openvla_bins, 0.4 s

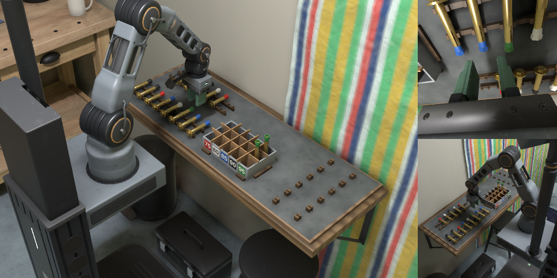R -41 -139 1877, -1 77 64, -66 -49 57, 30. Base. Camera 1216, 1 -76 -65

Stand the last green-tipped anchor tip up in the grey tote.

110 121 151 128 128 128 82 128 128 128
